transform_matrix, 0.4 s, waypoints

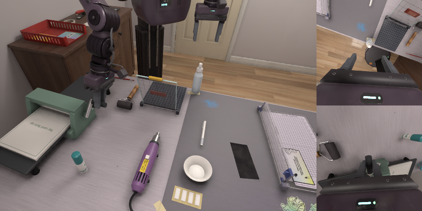R 456 -485 113, 9 -23 -97, 64 -73 23, 19. L 448 -24 271, 0 0 -100, -50 -87 0, 77. Camera 995 -544 564, -64 36 -67, 47 88 2
right matrix: 0.761 0.643 0.090 0.456 0.644 -0.730 -0.229 -0.485 -0.082 0.232 -0.969 0.113; gripper: 0.019
left matrix: 0.865 -0.501 0.004 0.448 -0.501 -0.865 -0.002 -0.024 0.004 0.000 -1.000 0.271; gripper: 0.077

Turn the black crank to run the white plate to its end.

right matrix: 0.763 0.642 0.083 0.451 0.642 -0.735 -0.219 -0.480 -0.079 0.220 -0.972 0.045; gripper: 0.016
left matrix: 0.865 -0.502 0.003 0.448 -0.501 -0.865 -0.002 -0.025 0.003 0.000 -1.000 0.271
